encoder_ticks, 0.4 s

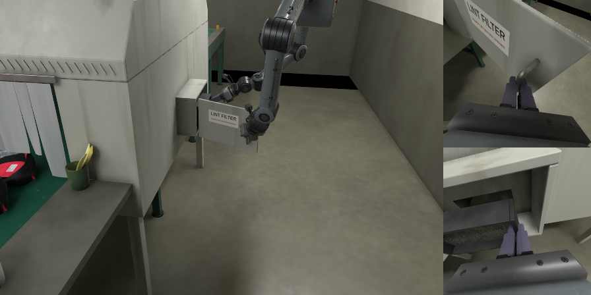R joints 3 11 -57 75 36 -19 -156, 480 -39 43, 86 14 -50, 16 -99 0, 7. L joints 12 74 -96 95 20 25 -149, 193 316 45, 35 -71 -61, -90 -44 -1, 10. Torso joints 548. Base. Camera -87 1655 691, 25 -85 -46, -96 -29 1
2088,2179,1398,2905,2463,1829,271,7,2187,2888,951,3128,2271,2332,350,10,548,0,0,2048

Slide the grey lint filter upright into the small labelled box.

2162,2129,1419,2787,2407,1849,312,0,2191,2888,953,3130,2263,2328,357,0,548,0,0,2048
